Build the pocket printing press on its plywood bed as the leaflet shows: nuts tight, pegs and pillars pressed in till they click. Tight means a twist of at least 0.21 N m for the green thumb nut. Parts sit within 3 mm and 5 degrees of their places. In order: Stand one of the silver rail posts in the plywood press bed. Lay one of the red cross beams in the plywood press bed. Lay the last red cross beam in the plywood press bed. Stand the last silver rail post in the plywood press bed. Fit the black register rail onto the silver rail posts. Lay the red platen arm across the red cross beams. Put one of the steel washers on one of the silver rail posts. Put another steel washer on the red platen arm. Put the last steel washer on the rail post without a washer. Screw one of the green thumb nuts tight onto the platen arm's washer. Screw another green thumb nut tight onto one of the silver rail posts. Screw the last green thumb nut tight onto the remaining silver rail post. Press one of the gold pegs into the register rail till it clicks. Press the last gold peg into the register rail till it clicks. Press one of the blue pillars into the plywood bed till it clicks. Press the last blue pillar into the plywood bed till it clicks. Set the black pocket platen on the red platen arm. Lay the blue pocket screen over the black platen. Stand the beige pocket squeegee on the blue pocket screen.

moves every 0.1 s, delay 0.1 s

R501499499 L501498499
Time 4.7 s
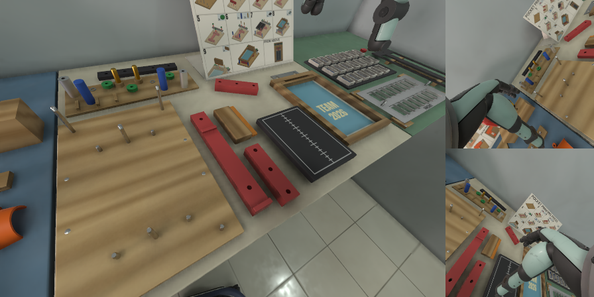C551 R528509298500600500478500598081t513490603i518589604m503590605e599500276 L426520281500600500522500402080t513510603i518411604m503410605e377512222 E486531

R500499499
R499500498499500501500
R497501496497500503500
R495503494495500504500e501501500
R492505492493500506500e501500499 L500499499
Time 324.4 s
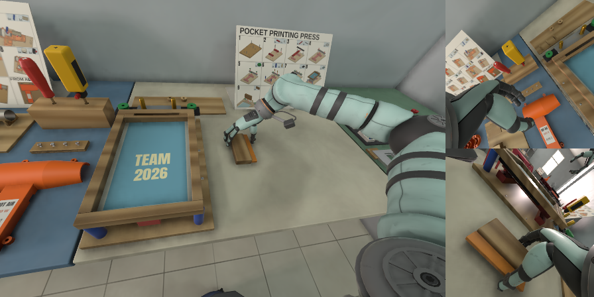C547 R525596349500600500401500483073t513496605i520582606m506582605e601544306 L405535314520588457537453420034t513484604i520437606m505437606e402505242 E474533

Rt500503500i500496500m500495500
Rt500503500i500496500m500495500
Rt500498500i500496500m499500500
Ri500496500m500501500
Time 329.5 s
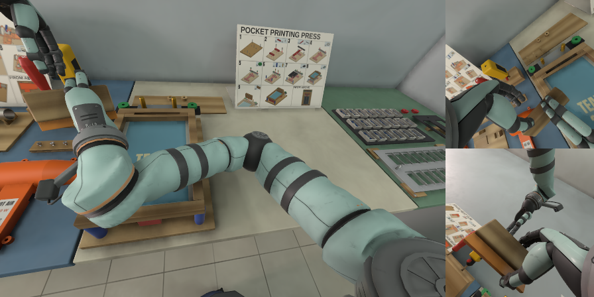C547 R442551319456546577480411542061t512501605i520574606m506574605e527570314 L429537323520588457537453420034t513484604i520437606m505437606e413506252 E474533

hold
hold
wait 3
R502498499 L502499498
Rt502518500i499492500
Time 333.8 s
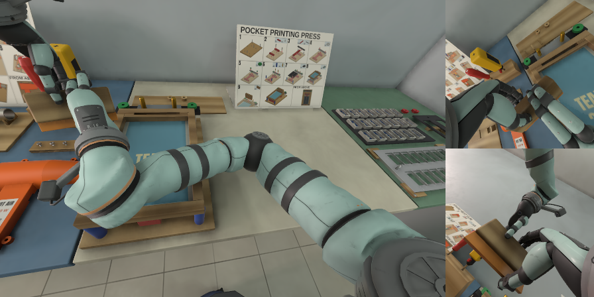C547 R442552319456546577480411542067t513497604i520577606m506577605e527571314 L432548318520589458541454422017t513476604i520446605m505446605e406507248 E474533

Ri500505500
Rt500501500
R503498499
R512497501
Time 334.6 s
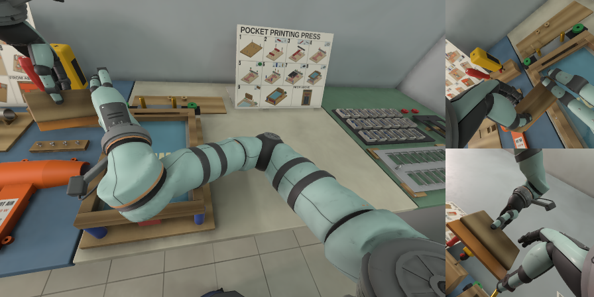C547 R452550321456546577480411542078t513494604i520584606m506584605e535572316 L432547318520589458541454422017t513476604i520446605m505446605e406507248 E474533

R537494510495501497500e534498506 L509502506507503502500
R541493514490501494500e536498505 L513503510510504503500
R544493517486502492500e537497503 L517504513513505504500
R545493518484502491500e536494502 L518505514515505505500
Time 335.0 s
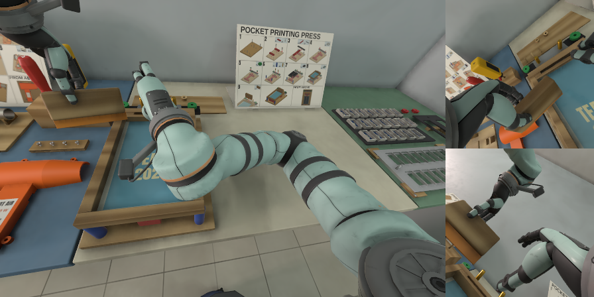C547 R469549327460557571475418551078t513494604i520584606m506584605e550571319 L436549322515594469539465415017t513476604i520446605m505446605e406508248 E474533

R544492518484502491500e537490501 L518505514516505505500
R544493518484502491500e538487500 L518506514515506505500
R544493518484502491500 L518505514515506505500
R544493519484502490500 L518506514515505504500
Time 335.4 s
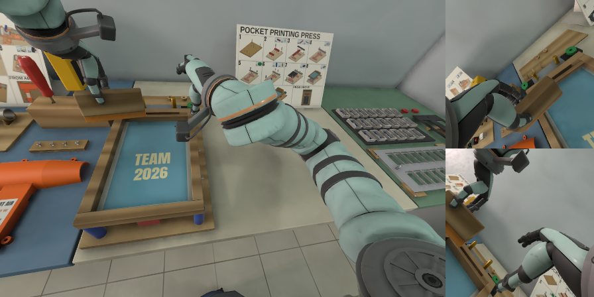C547 R489547334470577556466437570078t513494604i520584606m506584605e566567319 L443553329506599489533488406017t513476604i520446605m505446605e406509249 E474533

R544492518484502490500 L518506514516505504500
R543493517483501491500 L518506514516506505500t500487496
R542494517484501491500 L518507514515506505500
R535494514487501493500e521488491 L517507514515505504500
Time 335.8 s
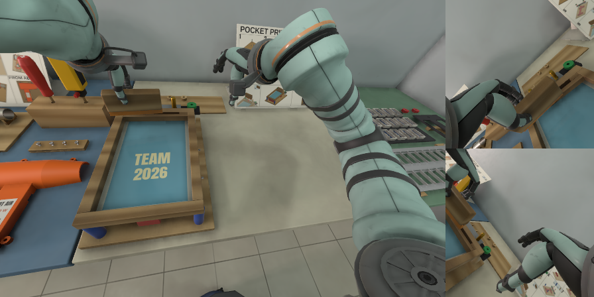C547 R508545342482592535460461583078t513494604i520584606m506584605e584558315 L451556337498599512525512404017t513476604i520446605m505446605e407512252 E474533

R525495510490501494500e511492495 L516506513515505504500
R513497505 L513505510512504503500
R503498500499501499500 L509504507509503502500
L504503502505502501500
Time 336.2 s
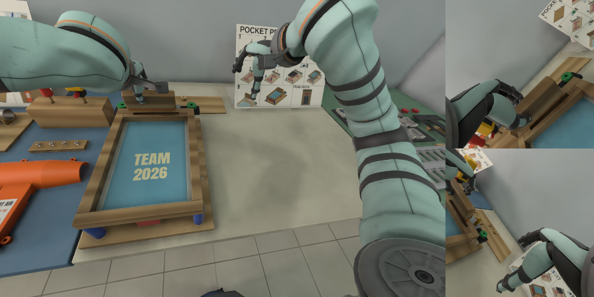C547 R518544346489597523459474587078t513494604i520584606m506584605e591553312 L457559344495595531518531407017t513476604i520446605m505446605e409516256 E474533

R499498498 L500501499
L499500498
hold
hold
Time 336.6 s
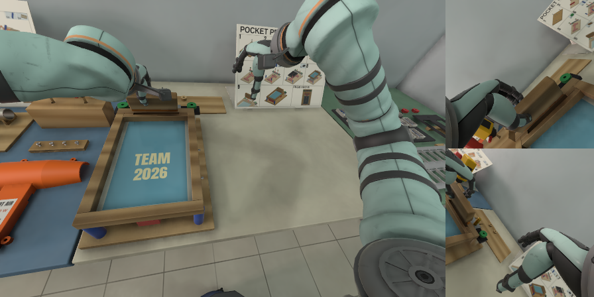C547 R518544346489597524460474588078t513494604i520584606m506584605e591553312 L458560344494594534516534407017t513476604i520446605m505446605e409517257 E474533

L500498499
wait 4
R499498498 L499498498
R498498498 L498497498
hold
L499498498
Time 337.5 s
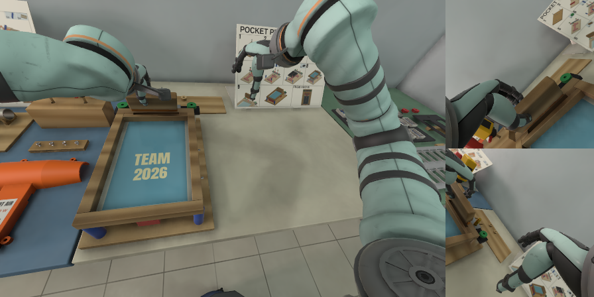C547 R517544346489597524460474588078t513494604i520584606m506584605e591553312 L458560344494594534516534407017t513476604i520446605m505446605e409517257 E474533

hold
R500498498
L499499498500501499500
L499501499501502497500
L499502499501503496500
L499502499
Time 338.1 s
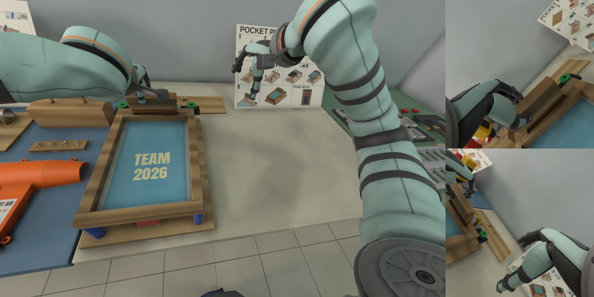C547 R518544346489597524460474588078t513494604i520584606m506584605e591553312 L457561344497594534516534407017t512476604i520446605m505446605e408518256 E474533

L500502498
L500502498
L500501497
L500500496
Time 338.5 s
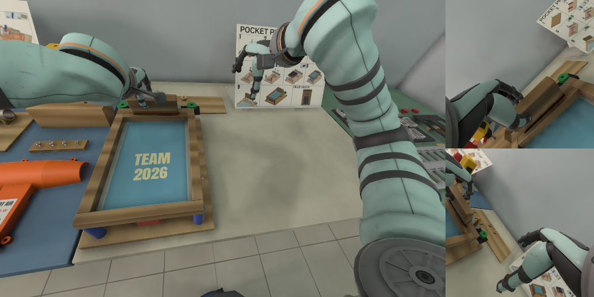C547 R518544346489597524460474588078t513494604i520584606m506584605e591553312 L457562344499594534515534407017t512476604i520446605m505446605e407520256 E474533

L500500497499500500500
L499500499496500499500
L499500502491499498500
L498499506486499498500
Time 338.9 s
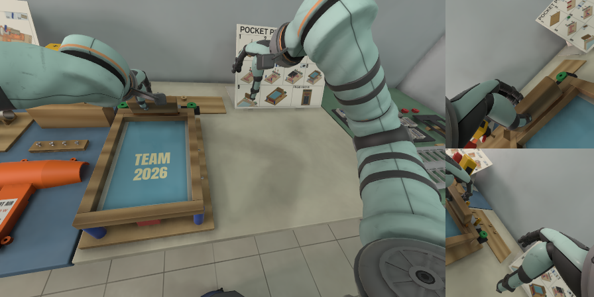C547 R518544346489597524460474588078t513494604i520584606m506584605e591553312 L458563344499594533515533407017t512476604i520446605m505446605e407520256 E474533

L498499508484500497500
L498500509484501497500
L498501507487500497500
L499501503492500498500
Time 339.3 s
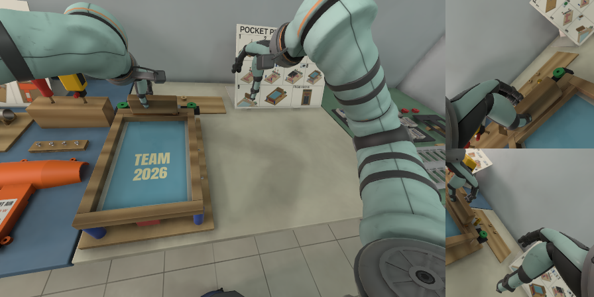C547 R518544346489597524460474588078t513494604i520584606m506584605e591553312 L457564347503600509516509402017t512476604i519446605m505446605e413520260 E474533

L499501501496500499500
L499501500
L500500499500500500500
hold
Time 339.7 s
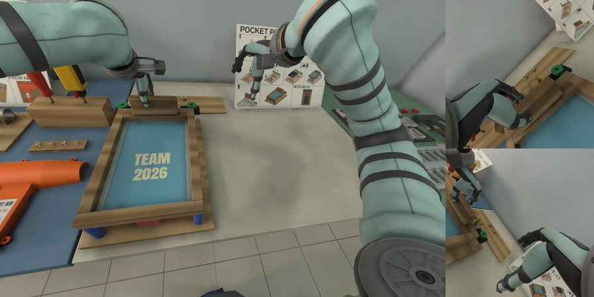C547 R518544346489597524460474588078t513494604i520584606m506584605e591553312 L457566349505600501516500401017t512476604i519446605m505446605e416522262 E474533

hold
L499498498t500493498i500503499m500503499
Lt501500500i500501500m500501500
Lt500501500i500499500m500499500
Lt500501500i500498500m500498500
Lt500501500i500497500m500498500
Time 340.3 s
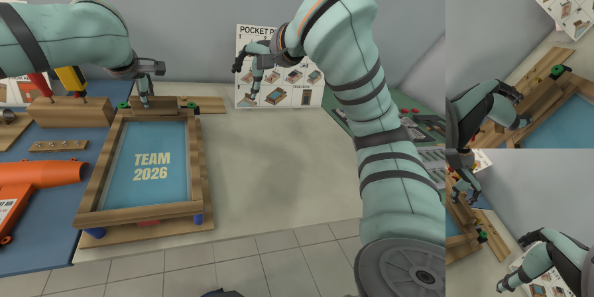C547 R518544346489597524460474588078t513494604i520584606m506584605e591553312 L457566349505600501516500401020t513478604i520445605m505445605e416522262 E474533

Lt500502500i500497500m500497500
Lt500507500i500493500m500493500
Lt500506500m500493500
hold
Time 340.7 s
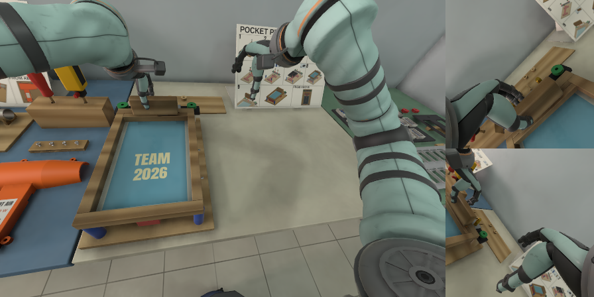C547 R518544346489597524460474588078t513494604i520584606m506584605e591553312 L457566349505600501516500401030t512482604i520439605m505440605e416522262 E474533

hold
hold
hold
L500493498
L500482498
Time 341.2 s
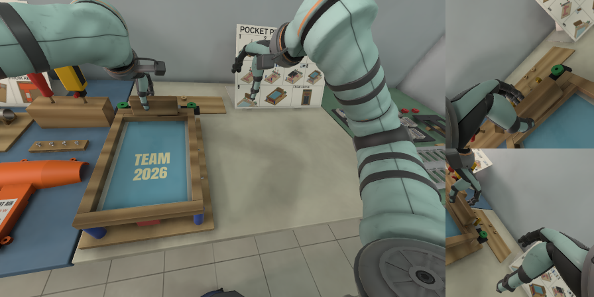C547 R518544346489597524460474588078t513494604i520584606m506584605e591553312 L457566349505600501516500401035t512485604i520437605m505436605e416522262 E474533

L499473495
L499469488
L497470477e492480487
L496474463
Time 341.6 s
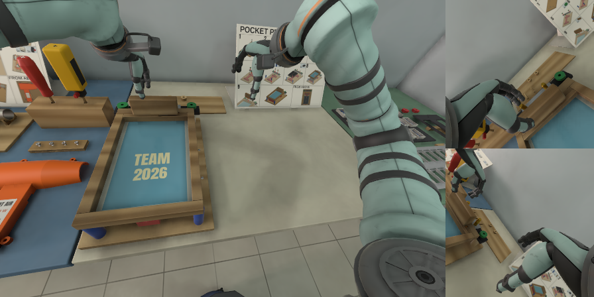C547 R518544346489597524460474588078t513494604i520584606m506584605e591553312 L456555345505600501516500401035t512485604i520437605m505436605e416517260 E474533

L495478454
L494480452
L495483457
L496486467
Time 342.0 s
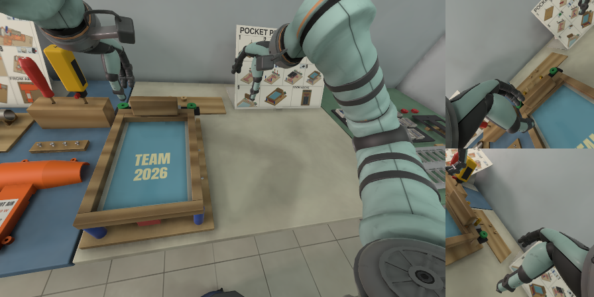C547 R517545346489597524459474588078t513494604i520584606m506584605e591553312 L455547329505600502516501401035t512485604i520437605m505436605e406508249 E474533

L498491479
L499497490
hold
hold
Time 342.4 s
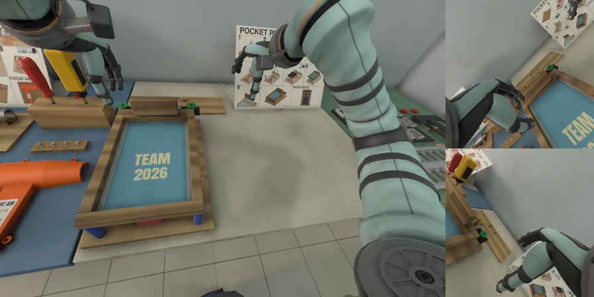C547 R517545346489597524460474588078t513494604i520584606m506584605e591553313 L454543320505600501516500401035t512485604i520437605m505436605e402505243 E474533

hold
hold
hold
hold
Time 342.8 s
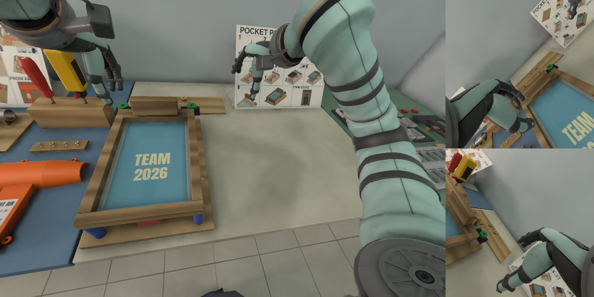C547 R517545346489597524460474588078t513494604i520584606m506584605e591553312 L454544320505600501516500401035t512485604i520437605m505436605e402504243 E474533

hold
hold
hold
hold
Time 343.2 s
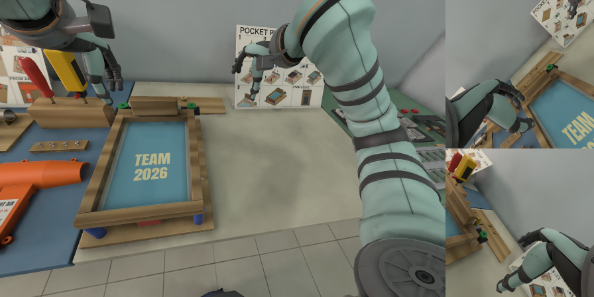C547 R517545346489597524460474588078t513494604i520584606m506584605e591553312 L454544320505600501516500401035t512485604i520437605m505436605e402504243 E474533

done
